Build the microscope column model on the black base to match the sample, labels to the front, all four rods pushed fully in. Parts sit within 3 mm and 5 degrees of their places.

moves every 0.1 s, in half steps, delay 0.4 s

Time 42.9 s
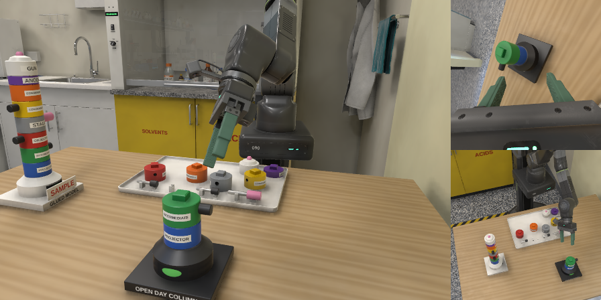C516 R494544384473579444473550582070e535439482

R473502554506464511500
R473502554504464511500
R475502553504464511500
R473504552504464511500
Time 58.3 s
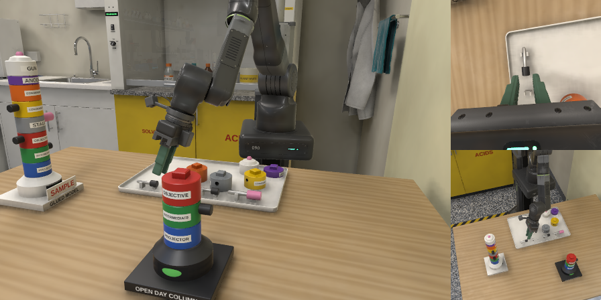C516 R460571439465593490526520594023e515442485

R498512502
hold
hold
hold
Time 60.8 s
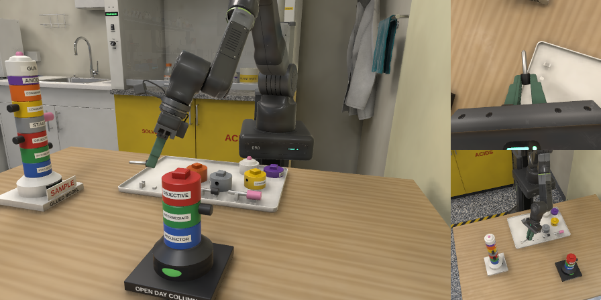C516 R456563430461591485482508598014e517441486

R500482476506464511500
R498484473504466511500
R498484473504466511500
R500484474505464509500
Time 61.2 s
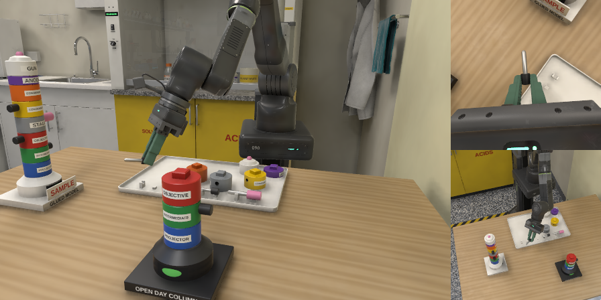C516 R456559425458588478455501590014e517440487

R500486474503464509500
R500486472502464511500
R500486472502464511500
R500486474502464511500
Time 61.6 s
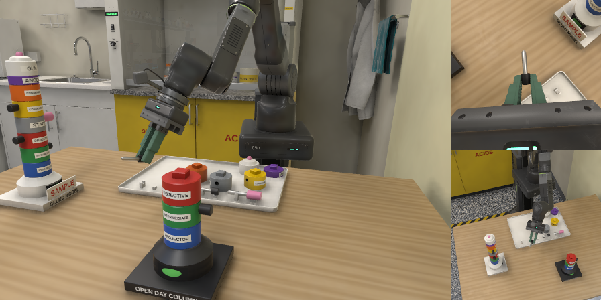C516 R455556419458586471433493574014e517440487

R500486474502466511500
R502486472502466511500
R502488472504464511500
R502488472504464511500
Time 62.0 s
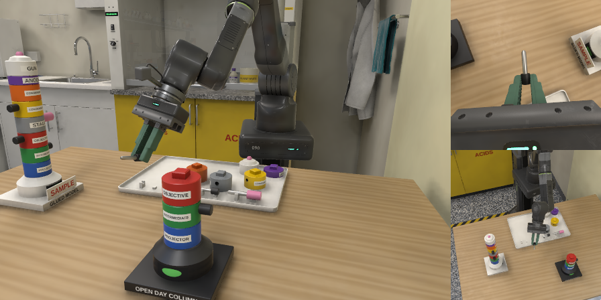C516 R455553412462584461416486552014e517440487

R502488472503464509500
R502488472503464509500
R500488472502462511500
R502488472502462511500
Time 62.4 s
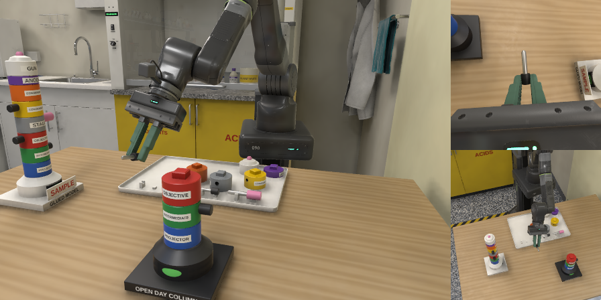C516 R455551405466582453407477528014e517441486

R502488472502464511500
R502490472502464512500
R502490472502464512500
R502490472500464512500
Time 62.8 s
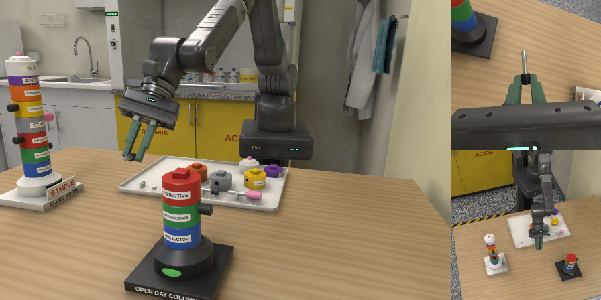C516 R455549399475581447404470500014e516442485

R505490470500464512500
R505490470500464512500
R504490472500464512500
R502490472500466512500
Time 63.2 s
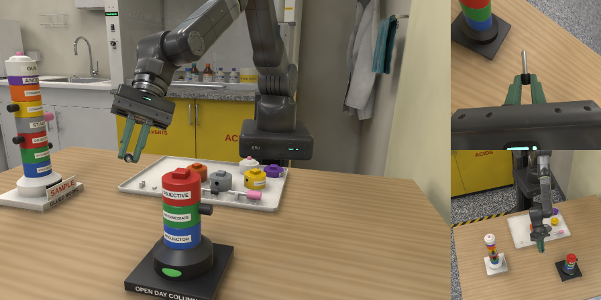C516 R455547392483580442411462474014e513444484

R503492470498466512500
R505494470498464514500
R505492470498464514500
R507492471496466514500
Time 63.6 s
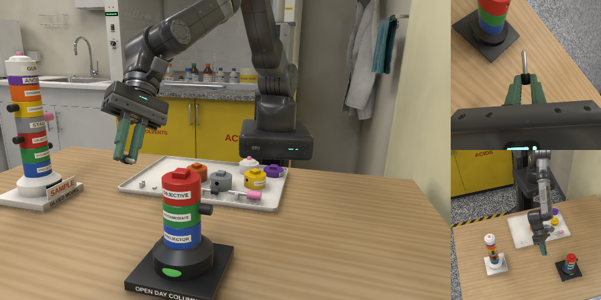C516 R456545385492579439425455451014e511447482

R507494469494466513500
R509494469494466513500
R510496465494466513500
R514500464492468511500
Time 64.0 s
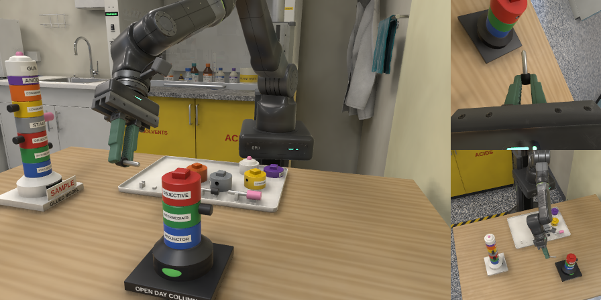C516 R456544378501578437446448434014e508452479

R524508465493476507500
R531512471495484505500
R523506481497492504500
R509502495
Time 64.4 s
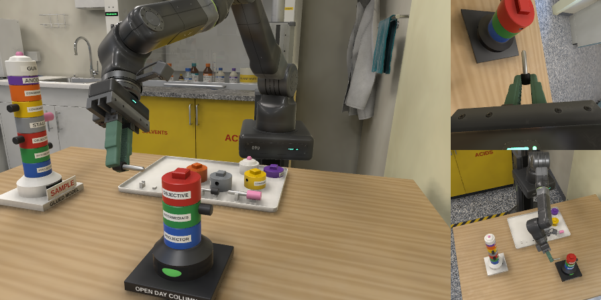C516 R458544370510576435470440426014e505457475

hold
hold
R506496503500500502509
R510496504
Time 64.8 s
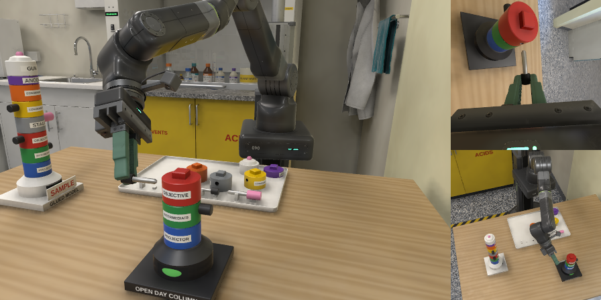C516 R463546364515574434480437425014e505462471

R514496500
R516498499502500500509
R519498497502500500509
R523498498
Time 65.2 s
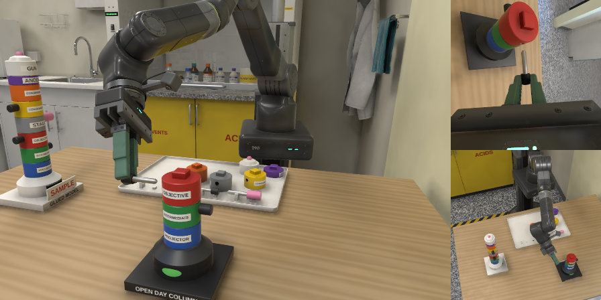C516 R463546365514574434480437425014e506462471

R527498496498500500509
R532496493
R532496493500500500500
R529496495
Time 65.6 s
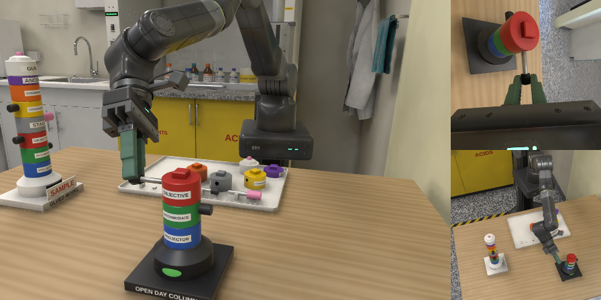C516 R466546364514575435480438424015e507461471

R521498497
R512498500
R508498501
hold
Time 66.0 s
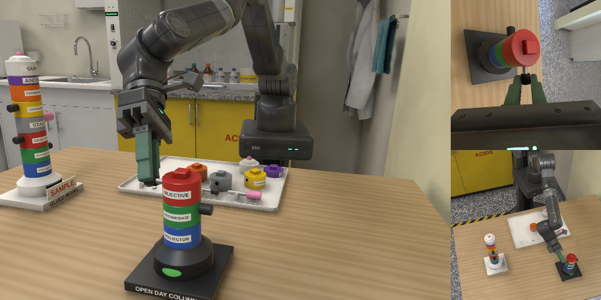C516 R473546362514574435480437424015e511459470

hold
hold
R502498502500500500516
hold
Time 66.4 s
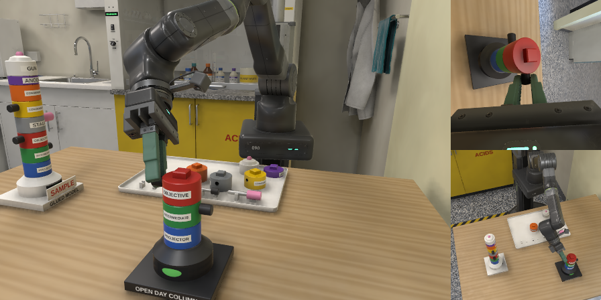C516 R475546362514574435480437425015e512459470

hold
hold
hold
hold
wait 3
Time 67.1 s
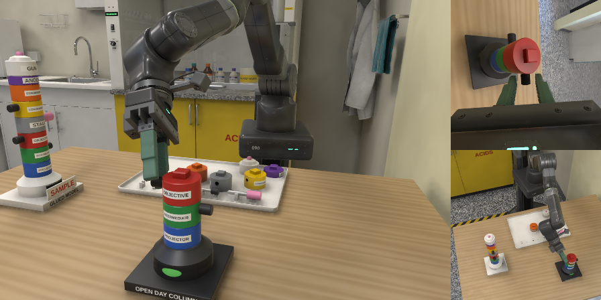C516 R475546362514574435480437425031e512459470

hold
hold
R494484515500500500539
R487470528
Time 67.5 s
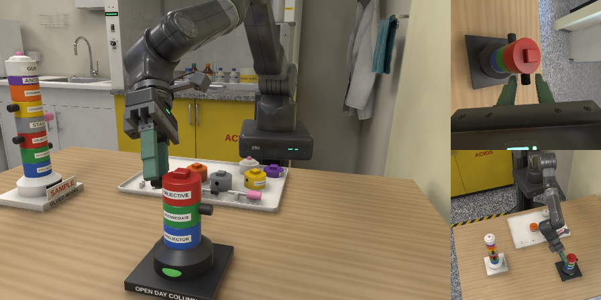C516 R475546362514574435480437425031e512459470

R511460532502510498500
R540460529505520495500
R552468531506528491500
R543480535508532489500
R534488538508534489500
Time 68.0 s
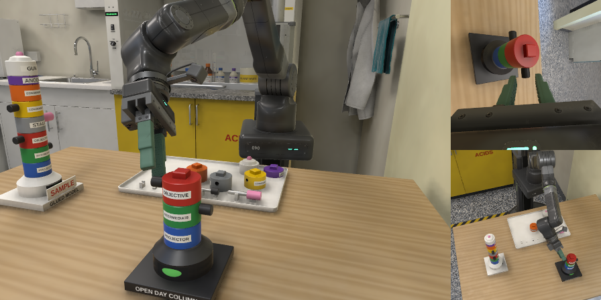C516 R473542366513575435479438425031e512456473

R532494540506534489500
R534498542504534486500
R531498544502534486500
R530500543502534486500
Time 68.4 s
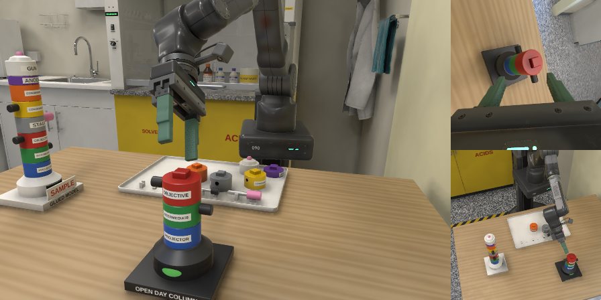C516 R483536373505577437458444429070e521445479

R528502543502536486500
R526504543502536488500
R525506545502534488500
R525506545500534488500
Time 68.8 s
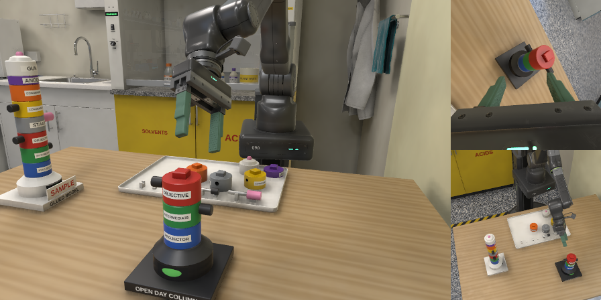C516 R490536382496579438436451441070e528438485

R521508544498536488500
R519510544498536488500
R517510543498534488500
R518508541498532489500
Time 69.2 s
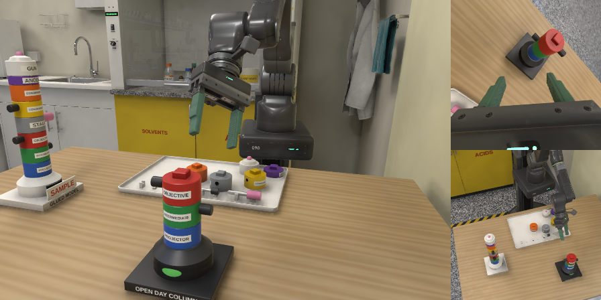C516 R495537391488580442418459460070e533433491

R516508539497530491500
R514510537497530491500
R512512536495530491500
R512512538495530491500
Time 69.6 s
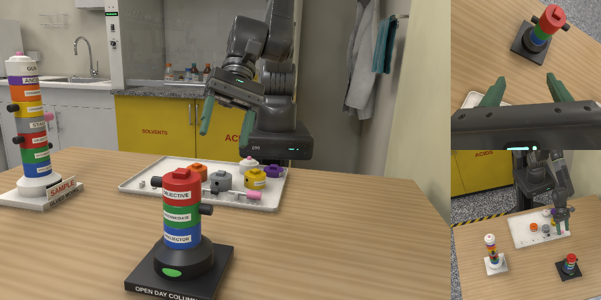C516 R499540400480581445407466484070e537430495

R514512541496532489500
R513514543496534489500
R511516544493534491500
R509518546493536491500
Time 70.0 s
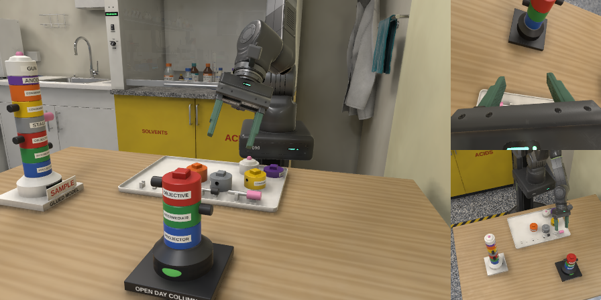C516 R502542409473581448404472506070e538428497

R507518546493536491500
R507520544493536491500
R505522545493536491500
R501524545493536491500
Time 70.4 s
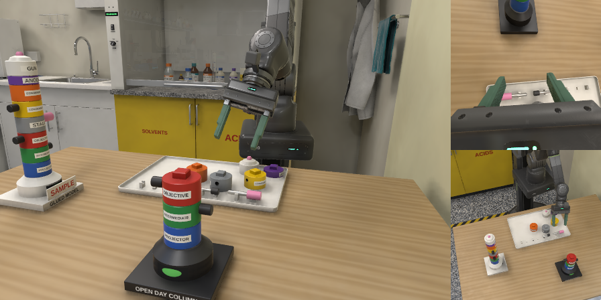C516 R505546418466581453407480532070e539427500

R497526544493536493500
R493526541493536493500
R489528541491536492500
R481534540491534494500
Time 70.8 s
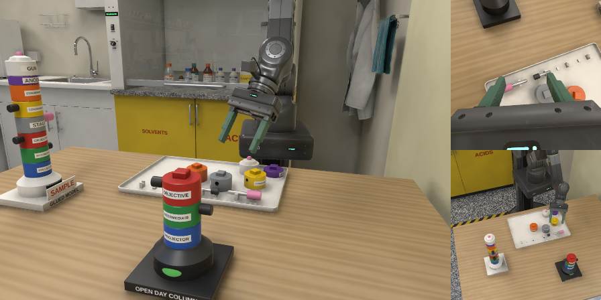C516 R506551427459582459419488557070e539427500

R474538538493532495500
R471544528495524495500
R473544518496512497500
R482528509498504500500
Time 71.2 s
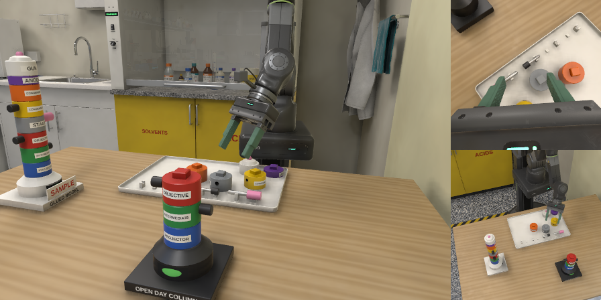C516 R504557436454582466437496578070e538428498

R495508503
hold
hold
R494528497
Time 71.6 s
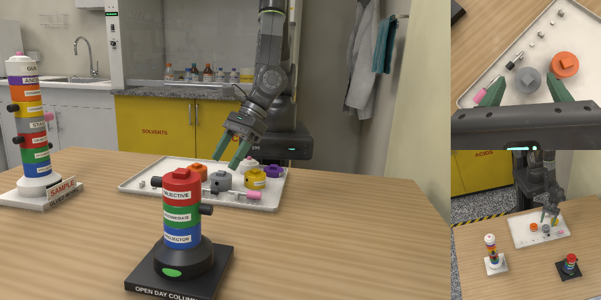C516 R498566442451582471449500586070e531433491

R489556494
R489556494
R492538497
R498518500500500500500
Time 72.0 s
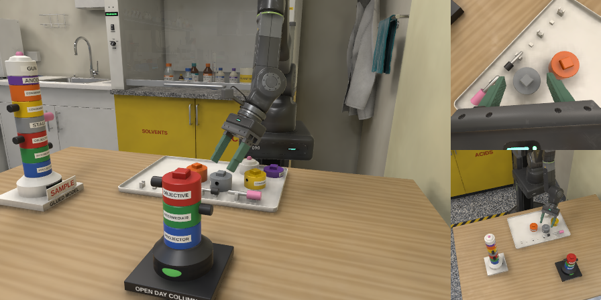C516 R498567441451582470449501586070e530434490

hold
hold
hold
R500500502500500500460
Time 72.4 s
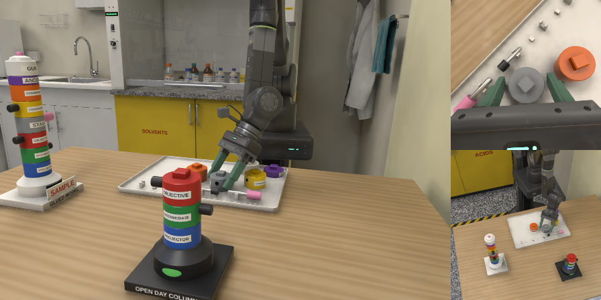C516 R495578440451582471449500586070e524442482

R500500502500500500460
R502498502500500500460
R502498502500500500460
R502498502500500500490
R500498502500500500490
R500494502500500500490
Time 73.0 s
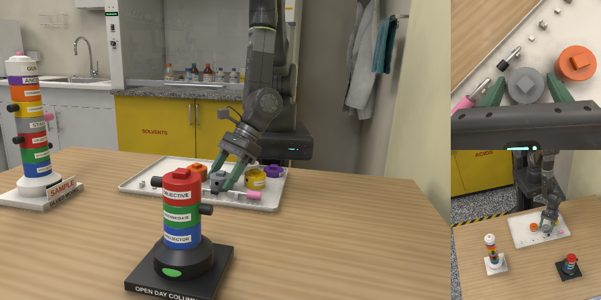C516 R495579440451582471449500586069e523443481

R500474502
R506452499
R527438486500492502500
R544434469500482502500
R543438456500474500500
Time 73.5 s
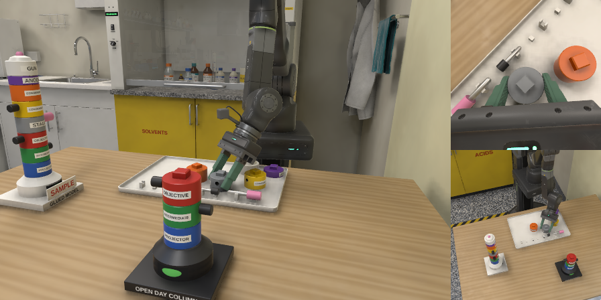C516 R495578440451582471449500586055e524443481

R533444449500466500500
R523448443500464500500
R518450438498464500500
R514452437498464500500
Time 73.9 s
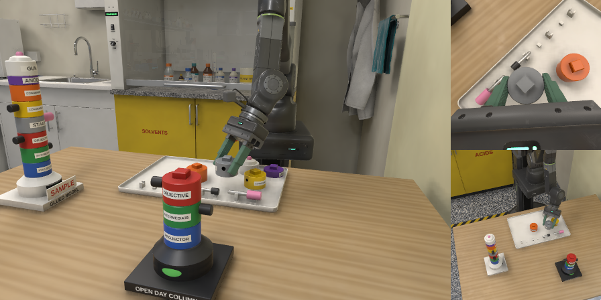C516 R500566436452582468444500583055e532434489

R510454441500466500500
R506462448500470500500
R503470456500474502500
R500474464500480502500
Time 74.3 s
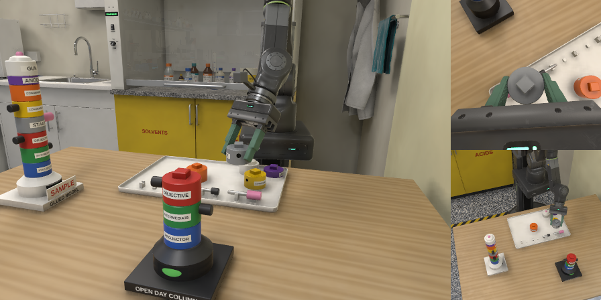C516 R506555424463582457424500565055e536430496

R501478470500482500500
R500480472500482500500
R499480469500482502500
R499478465502480502500
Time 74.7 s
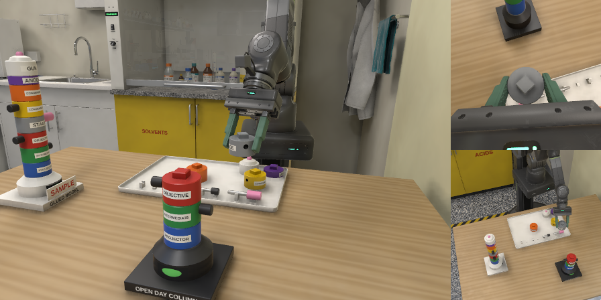C516 R508547412474582449411500545055e538429497

R498476461502478500500
R497472453500474500500
R495470444500468500500
R492468438500466500500
